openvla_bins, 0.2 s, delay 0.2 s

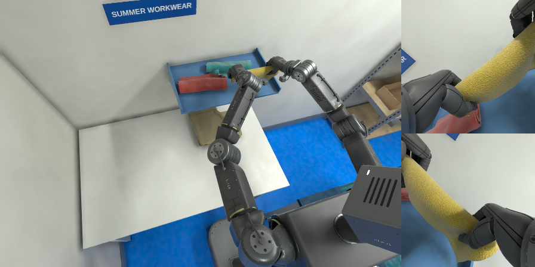R 323 -307 1014, -29 18 94, -39 -92 6, 5, tips 15 26 105, 17 43 106, 7 43 107, -11 40 103, -23 39 92. L 168 -267 982, -8 13 99, 21 97 -11, 6, tips 12 -24 104, 19 -43 106, 1 -41 106, -11 -39 102, -24 -40 92. Base. Camera 1214, 6 -47 -88

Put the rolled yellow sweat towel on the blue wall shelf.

127 130 134 121 129 126 0 128 128 128 128 128 128 128 128 128 128 128 128 128 128 128 128 131 133 122 128 126 1 128 128 128 128 128 128 128 128 128 128 128 128 128 128 128 128 128 128
